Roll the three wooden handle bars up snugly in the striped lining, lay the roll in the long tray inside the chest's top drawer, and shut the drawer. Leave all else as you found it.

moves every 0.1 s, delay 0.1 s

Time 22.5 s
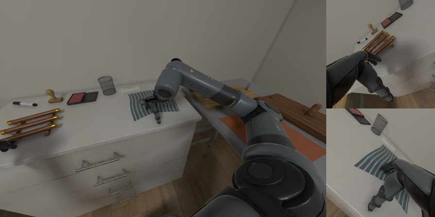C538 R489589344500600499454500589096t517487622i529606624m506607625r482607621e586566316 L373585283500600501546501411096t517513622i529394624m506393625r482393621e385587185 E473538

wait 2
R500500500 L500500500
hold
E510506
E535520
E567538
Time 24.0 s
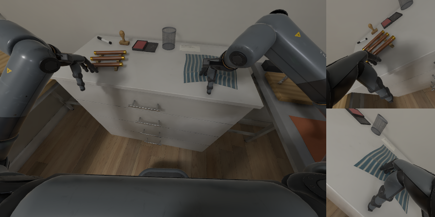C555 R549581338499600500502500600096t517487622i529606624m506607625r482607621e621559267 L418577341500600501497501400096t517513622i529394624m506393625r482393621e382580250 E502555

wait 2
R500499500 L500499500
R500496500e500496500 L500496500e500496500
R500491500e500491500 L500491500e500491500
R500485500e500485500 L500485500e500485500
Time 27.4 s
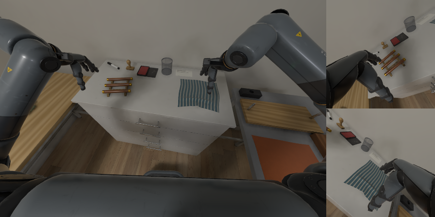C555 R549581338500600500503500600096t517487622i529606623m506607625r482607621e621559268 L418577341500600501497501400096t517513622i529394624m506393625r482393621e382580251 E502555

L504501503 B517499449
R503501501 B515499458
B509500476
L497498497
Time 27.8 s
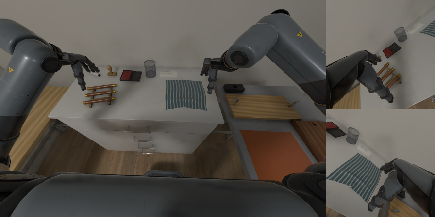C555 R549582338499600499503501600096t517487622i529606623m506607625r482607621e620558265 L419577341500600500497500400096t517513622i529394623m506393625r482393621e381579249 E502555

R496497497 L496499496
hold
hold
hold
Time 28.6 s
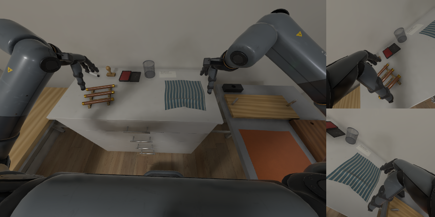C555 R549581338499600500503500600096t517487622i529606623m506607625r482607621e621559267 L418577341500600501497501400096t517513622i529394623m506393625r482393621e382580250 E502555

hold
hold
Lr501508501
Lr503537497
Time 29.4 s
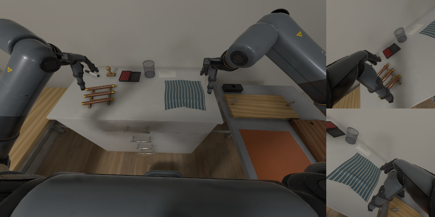C555 R549581338499600500503500600096t517487622i529606623m506607625r482607621e621559267 L418577341500600501497501400096t517513622i529394623m506393625r487460578e382579250 E502555

hold
Lr500500496
hold
Rr501492501
Rr503463497
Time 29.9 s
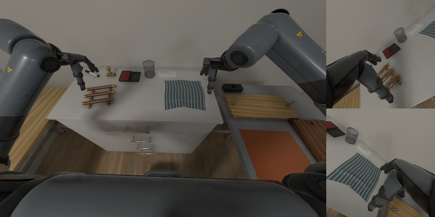C555 R549581338499600500503500600096t517487622i529606623m506607625r482607621e621559267 L418577341500600501497501400096t517513622i529394623m506393625r487460567e382579250 E502555

Rr505438472
Rr504446451
Rr502472455
Rr500494475
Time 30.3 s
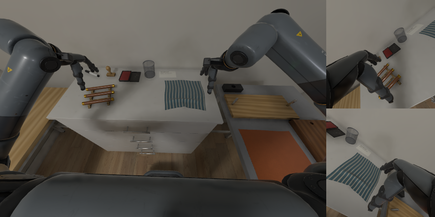C555 R549581338499600500503500600096t517487622i529606623m506607625r487542585e621559267 L418577341500600501497501400096t517513622i529394623m506393625r487460567e382580250 E502555

Rr500498492
Rr500500495
Rr500501496
R498501499499500501500
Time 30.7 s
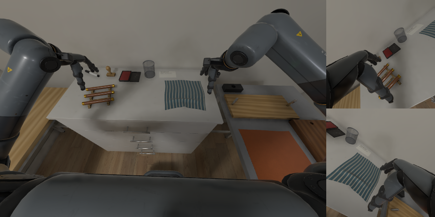C555 R549581338499600500503500600096t517487622i529606623m506607625r487539569e621559267 L418577341500600501497501400096t517513622i529394623m506393625r487460567e382579250 E502555

R496502497498500503500
R493504494497500506500e501500497
R490505492496500509500e501499496
R487505489494500511500e503499495
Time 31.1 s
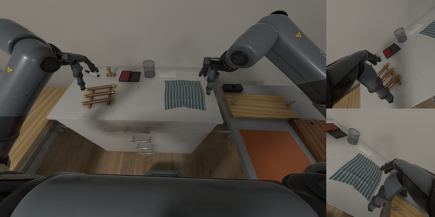C555 R546582336493600496502504600096t517487622i529606623m506607625r487540567e621559266 L418577341500600501497501400096t517513622i529394623m506393625r487460567e382580250 E502555

R484505487492500513500e503501495
R482504486490501516500e503501494
R480502484489502519500e503502492
R478500482487503521500e504502491
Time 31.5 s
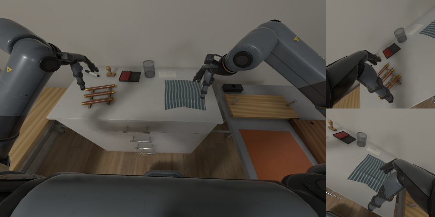C555 R538584330472594483501518598096t517487622i529606623m506607625r487540567e622559263 L418577341500600501497501400096t517513622i529394623m506393625r487460567e382579250 E502555

R477496482485505523500e504503491
R477491483483507525500e504503490
R477486485481509527500e504501490
R477481488479510530500e504503489
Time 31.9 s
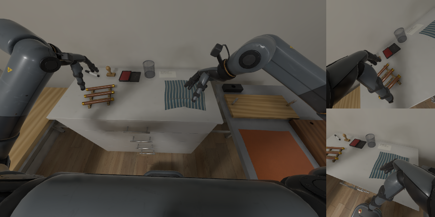C555 R527581321439572467499541591096t517487622i529606623m506607625r487540567e624560259 L418577341500600501497501400096t517513622i529394623m506393625r487460567e382580250 E502555

R475474492478511532500e502507492
R474467498476511535500e500510496
R477462506473512537500e498510500
R484460516471514538500e497513500
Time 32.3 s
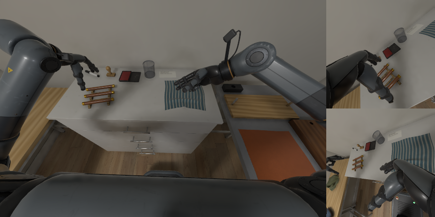C555 R515566319409520463486567573096t517487622i529606623m506607625r487540567e624563258 L418577341500600501497501400096t517513622i529394623m506393625r487460567e382580250 E502555

R493463527468516538500e496515500
R504470536465518537500e496516499
R513479545462519536500e496516499
R520491553459520535500e495516500
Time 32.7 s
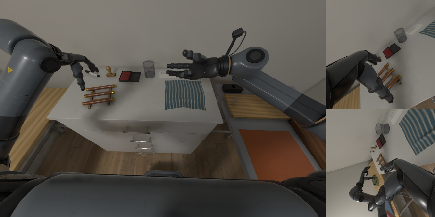C555 R514548333410456494458581541096t517487622i529606623m506607625r487540567e622569258 L418577341500600501497501400096t517513622i529394623m506393625r487460567e382580250 E502555

R523501558457520535500e493518502
R520506558457519535500e489521507
R513512556456517534500e484523514
R505523552453515532500e481522517
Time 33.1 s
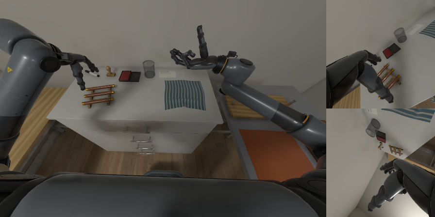C555 R524548360448434553425565507096t517487622i529606623m506607625r487540567e617577262 L418577341500600501497501400096t517513622i529394623m506393625r487460567e382580250 E502555

R495538543451512529500
R485550532450508526500e478520518
R480555522451506522500e478515518
R482553514452505516500e481508518
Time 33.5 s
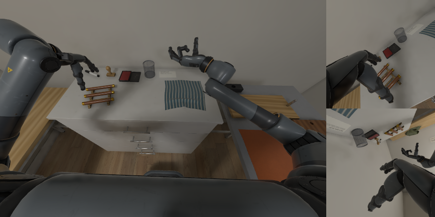C555 R522568379480477595404525486096t517487622i529606623m506607625r487540567e608585269 L418577341500600501497501400096t517513622i529394623m506393625r487460567e382579250 E502555

R489545509454505512500e485502518
R490540501456504509500e487498518
R491536492458502506500e489496516
R499531486460503503500e492495512
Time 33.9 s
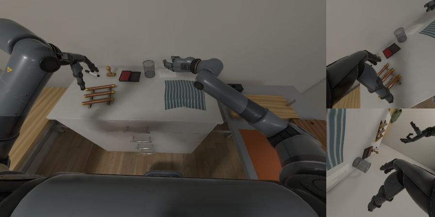C555 R517590381485540591401498485096t517487622i529606623m506607625r487540567e602585276 L418577341500600501497501400096t517513622i529394623m506393625r487460567e382579250 E502555

R509524484464504501500e495495509
R517519483467505499500e497496506
R519514480470505499500e498497504
R517510479472505499500e499496504
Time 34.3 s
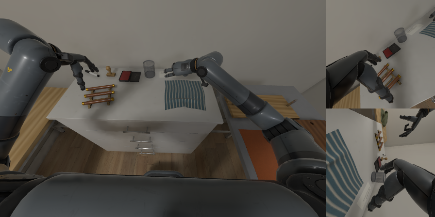C555 R521602373489580559401491494096t517487622i529606623m506607625r487540567e601584279 L418577341500600501497501400096t517513622i529394623m506393625r487460567e382579250 E502555

R515507478474504498500e498497504
R514504479477502498500e498498504
R512501480480501498500e499498503
R511499482483501498500e499498503
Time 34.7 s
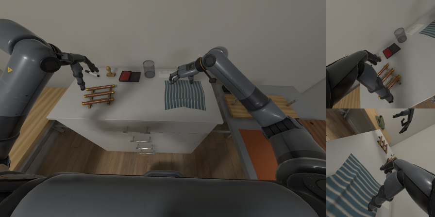C555 R528605362494596526400493502096t517487622i529606623m506607625r487540567e600583280 L418577341500600501497501400096t517513622i529394623m506393625r487460567e382580250 E502555

R510498484486501498500e499498502
R508497486488500498500e499498502
R506498489490500499500e499498502
R505498492493500499500e499499502
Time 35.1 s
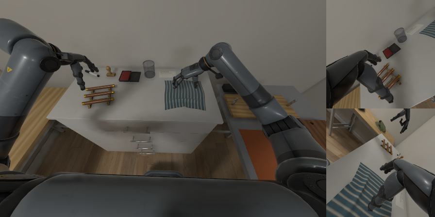C555 R532604354496600506400496503096t517487622i529606623m506607625r487540567e600582281 L418577341500600501497501400096t517513622i529394623m506393625r487460567e382579250 E502555

R504499495495500499500
hold
R500500499
hold
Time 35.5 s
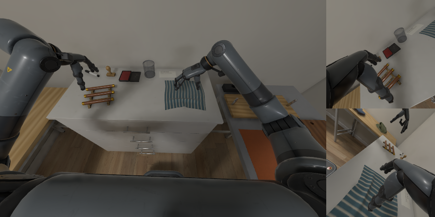C555 R533604352497600500400497504096t517487622i529606623m506607625r487540567e600582281 L418577341500600501497501400096t517513622i529394623m506393625r487460567e382579250 E502555

hold
hold
R500507500t500505501i500496501m500495500 L497503504500499500500t500495501i500504501m500505500
R500516500t500510502i499490501m500489500 L492507509500497500500t500490502i499510501m500511500
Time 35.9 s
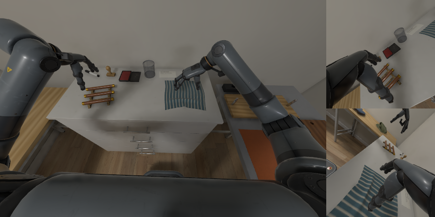C555 R533605352497600500400497504096t517488622i529605624m506606625r487540567e600583281 L418577342500600501498501400096t517512622i529395624m506394625r487460567e382579250 E502555

R500527500t500513502i499489501m500488500 L485513516500495500500t500487502i499511501m500512500
R500533501t500512501i499489500m500488500 L480518522500493500500t500488501i499512500m500512500
R500529501i500495500m500495500 L476522526500491500500i499511500m500512500
R500520500i500496500m500496500 L474524528500490500500i499511500m500512500
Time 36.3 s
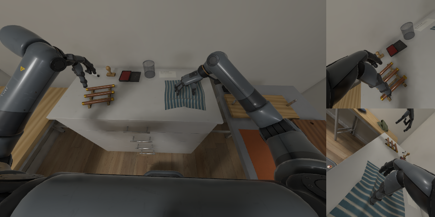C555 R533618352497600500400497504072t517503625i528591625m506592625r487540567e599587278 L409585351500600500508500400070t517497625i527411625m506410625r487460567e382580252 E502555

R501510500t500495499 L474526528500491500500t500497498i499511500m500512500
Rt500505500i500493500m500493499r500500498 L476528526500492501500t500492499i499511500m500511500
Rt500500499i500499500m500499500r500500499 L481533521501494501500t500489500i500505500m500505500
Rt500509500i500497500m500497500r500500499 L486538515t500488500i500504500m500504500
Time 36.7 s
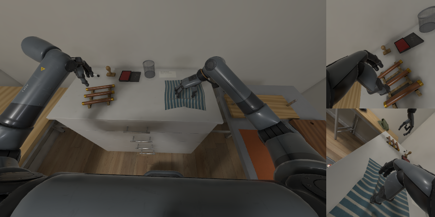C555 R533620352497600500400497504066t517505624i527587625m506587624r487540566e599588278 L399597362500600499520499402051t517490624i526423625m506423625r487460567e384582256 E502555

Rt500499500i500503500m500503501r500500501 L490539510501499500500t500497500i500503500m500503500
Rt500499500m500502500 L493536507t500490499i499508499m500508498r500499498
L496528505t500498500i500501500m500501500r500499500
L497518503t500494500i500502500m500502500
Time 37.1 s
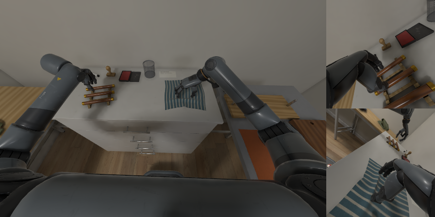C555 R533620352497600500400497504069t517504624i527589625m506590625r487540567e599588278 L396612366500600500521500402036t517481623i526429624m506429624r487459565e387586255 E502555

L499509501t500501500i500496500m500496501r500500501
hold
hold
L500499500
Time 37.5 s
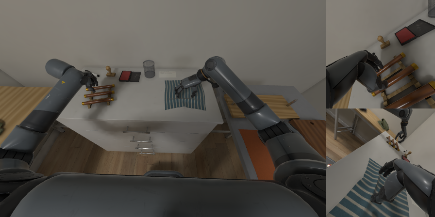C555 R533620352497600500400497504069t517504624i527589625m506590624r487540567e599588278 L395615366500600500521500402040t517481623i526425624m506425625r487459566e387587255 E502555

hold
hold
hold
L499499499
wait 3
R499504497500499499500 L502504498500499500500
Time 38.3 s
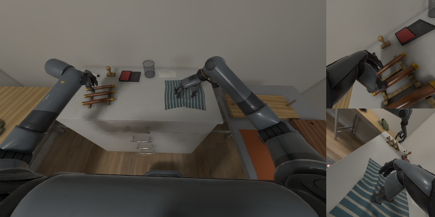C555 R533620352497600500400497504069t517504624i527589625m506590624r487540567e599588278 L395614366500600500521500402040t517481623i526425624m506425625r487459566e387587254 E502555

R498508494 L504510496
R498514490 L506518493
R498517488500499500500 L506522491499499500500
R498516490 L506521493
